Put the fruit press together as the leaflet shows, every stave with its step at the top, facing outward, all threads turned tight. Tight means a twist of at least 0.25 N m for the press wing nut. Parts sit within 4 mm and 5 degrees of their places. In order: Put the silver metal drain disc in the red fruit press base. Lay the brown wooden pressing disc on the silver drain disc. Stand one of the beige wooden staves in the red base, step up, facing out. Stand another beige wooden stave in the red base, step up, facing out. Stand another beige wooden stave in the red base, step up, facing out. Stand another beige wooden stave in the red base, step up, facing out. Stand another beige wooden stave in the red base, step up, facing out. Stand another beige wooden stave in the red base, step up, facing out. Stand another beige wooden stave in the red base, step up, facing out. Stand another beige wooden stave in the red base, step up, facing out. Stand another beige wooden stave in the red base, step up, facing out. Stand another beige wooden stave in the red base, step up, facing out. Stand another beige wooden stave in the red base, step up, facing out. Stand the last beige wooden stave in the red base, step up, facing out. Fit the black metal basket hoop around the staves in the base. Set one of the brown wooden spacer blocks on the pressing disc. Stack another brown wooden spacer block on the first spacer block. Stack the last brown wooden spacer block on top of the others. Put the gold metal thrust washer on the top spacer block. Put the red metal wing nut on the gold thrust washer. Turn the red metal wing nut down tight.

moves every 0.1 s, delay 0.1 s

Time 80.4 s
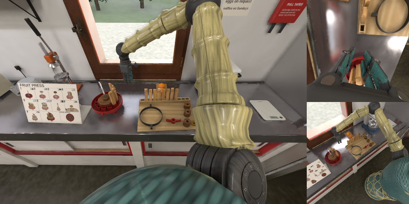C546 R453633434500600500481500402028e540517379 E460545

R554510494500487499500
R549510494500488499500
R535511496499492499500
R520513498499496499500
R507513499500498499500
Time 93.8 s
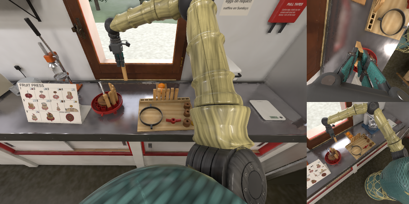C546 R433600445500600499499499400011e527514377 E460545

R448485502e449504496
R448497496501501501500e451507496
R449511489e456510496
R453522485
R465529486
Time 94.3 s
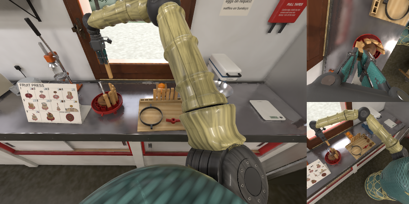C546 R405601443500600500498500400011e501519375 E460545

R478533491500501500500
R490537495
R496541498
R499543499
R500541500e496515504
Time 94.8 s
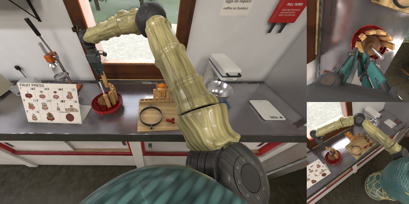C546 R398622440501600499497499400011e494529378 E460545

R501529500
R500516499
R501508499
R501505499
R500503499
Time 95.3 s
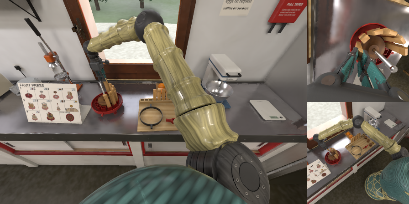C546 R398632441500600500497500400011e493533379 E460545

hold
hold
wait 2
R498503500
R497508500
R498513500
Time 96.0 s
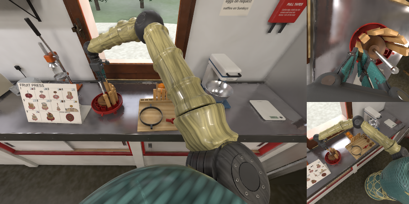C546 R398633441500600500497500400011e492534379 E460545

R499514500
R500516500
R500516499
R500510499
hold
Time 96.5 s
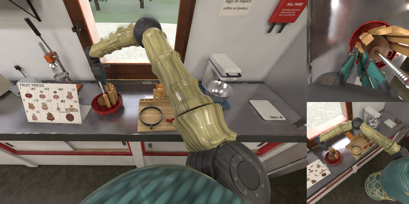C546 R398642441500600500497500400011e491538380 E460545

hold
hold
R499500500500500500513
hold
hold
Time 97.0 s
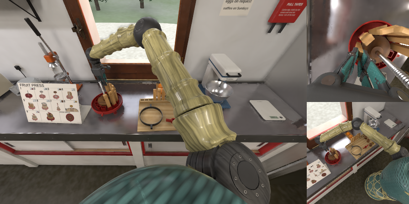C546 R398642441500600500497500400015e491539380 E460545

R500499499
R500498499
R500491500
R500483500
R501471499
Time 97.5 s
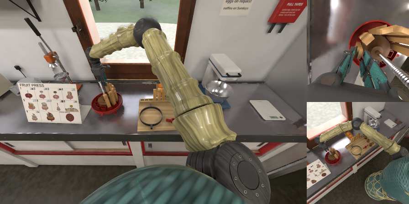C546 R398639441500600500497500400024e492537380 E460545

R504465498500500500504e507480495
R513470498e515478496
R525481497500499500500
R541494497
R553503496
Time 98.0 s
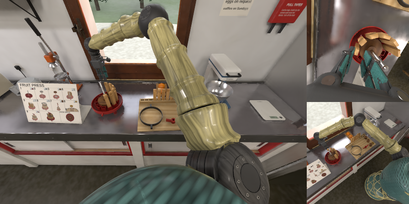C546 R406626440500600500498500400028e504526379 E460545

R558507495
R558507494499499500500e551487502
R558507493
R558506493500499499500
R558507495500499499500
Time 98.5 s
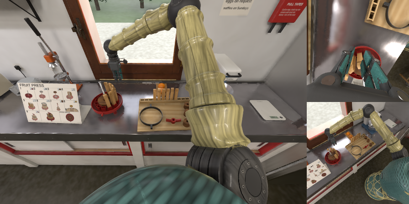C546 R438629436499600500499500400028e533519380 E460545

R558507495499499499500
R558507494
R558507494500499499500e550499493
R558507494e550500491
R558507494499499499500e551504490
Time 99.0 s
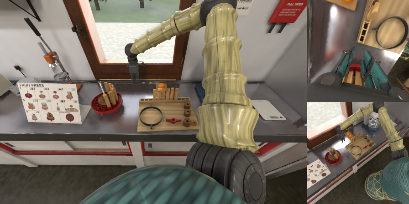C546 R470634433500600501501501400028e562518376 E460545

R556507494e550507489
R552507495e546508488
R538509497500499499500e532508492
R522512498e516507497
R509513499e503505501
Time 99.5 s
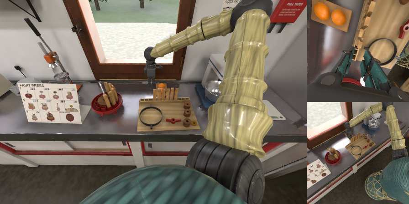C546 R495639430499600500503500400028e583523371 E460545

R501511500e497504503
R499507500e497501502
R500504499
hold
hold
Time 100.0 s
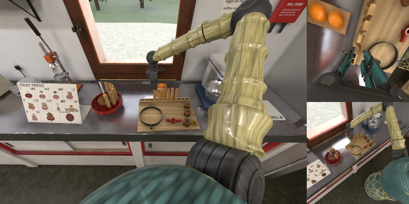C546 R497644430500600500503500400028e582524372 E460545

R499500500
hold
hold
R500499499
R500500499
R500507500
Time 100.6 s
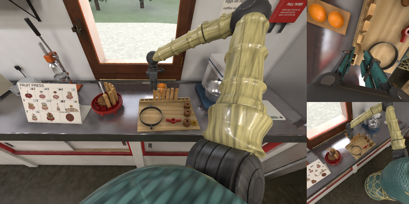C546 R497644430500600500503500400028e582524372 E460545

R501515501
R500519501
R499517500
R500509499
R500502498
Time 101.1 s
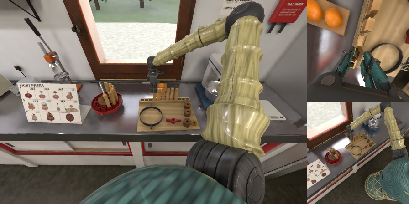C546 R497652430500600500502500400028e580527374 E460545

hold
R499499499
R499499500500500500472
hold
hold
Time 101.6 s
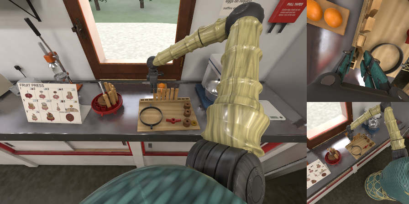C546 R497652430500600500502500400020e580527374 E460545

hold
hold
hold
R500491499
R500482499
R499470499
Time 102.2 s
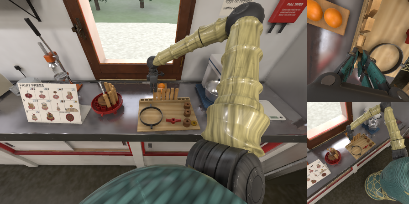C546 R497650430500600500502500400011e582526373 E460545

R497463499
R490461499500499500500
R481465498500498500500
R466469497500496499500e475481500
R454472496500494499500e463481504
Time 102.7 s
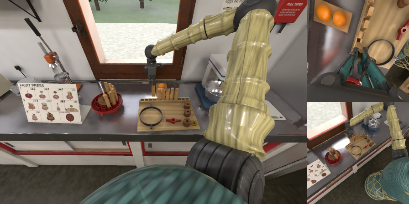C546 R491631430500600500505500400011e578518370 E460545

R447473495500494500500e460484505
R447474494500494501500e461487504
R448474494500494501500
R448473495500493500500
R448474495500493500500
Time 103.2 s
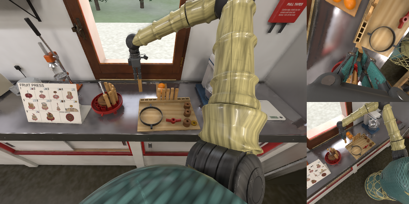C546 R463616428500600500517500401011e556510373 E460545

R447474495500494501500
R448474495500494501500
R448474495500493500500
R448475495501494500500e456493496
R447477496501494500500e455495496
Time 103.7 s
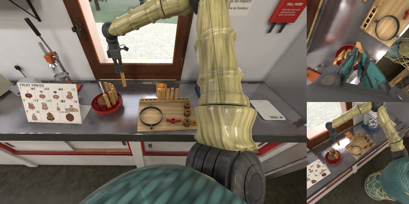C546 R434601425500600500529499404011e532507373 E460545

R448482500500493500500e455502498
R449491505500493501500e453509500
R449501513500494501500
R450509518501494500500
R453517519501494501500
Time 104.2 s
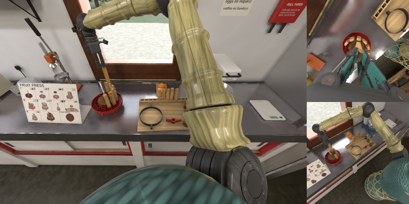C546 R405596429501600499541499409011e504514374 E460545

R460524517501495501500
R473528513501497501500
R484531508501498501500
R493535504
R498539502e493516505
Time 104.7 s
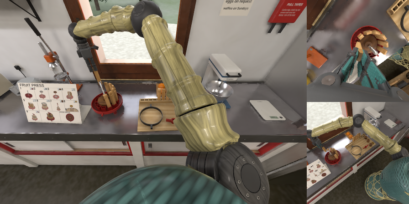C546 R389611436500600499547499412011e489529376 E460545

R500541501501500500500e495515504
R500538500e496516505
R501528500e498512504
R501516500e499506502
R501508499
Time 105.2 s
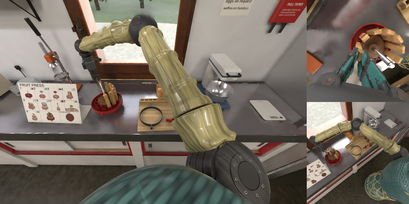C546 R389630437500600500547500412011e487536378 E460545

R500503498
R500501499
hold
R500500500
hold
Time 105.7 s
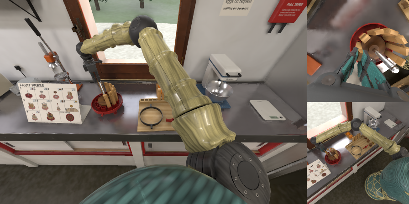C546 R389632437500600500547500412011e487537378 E460545

hold
hold
R500504500
R500509500
R499513500
R499515500
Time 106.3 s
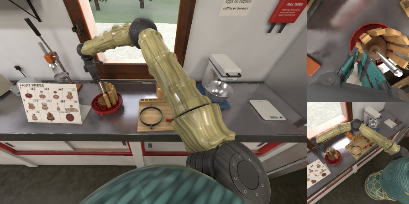C546 R389635437500600500547500412011e486539379 E460545

R500517499
R500516499
R500509500
hold
hold
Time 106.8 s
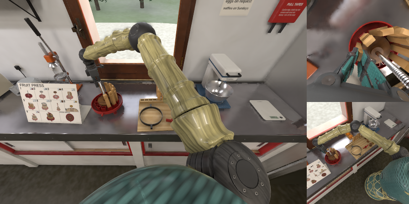C546 R389642437500600500547500412011e485543379 E460545

hold
R500500499500500500513
hold
hold
hold
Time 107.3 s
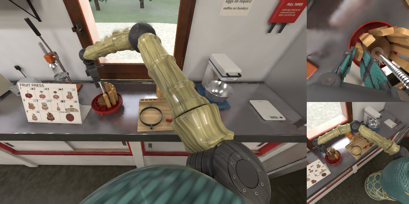C546 R389642437500600500547500412024e485543379 E460545

R500495500
R500486500
R500476499
R502466499
R510466501500501500504e511479497
